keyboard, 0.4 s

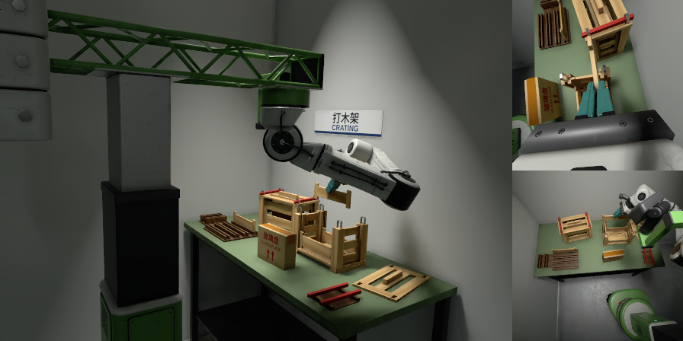R 317 278 1508, -33 78 53, 85 0 53, 7. Base. Camera 1355, 0 14 99, 100 -3 0

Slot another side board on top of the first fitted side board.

> d32 f9 s21 x7
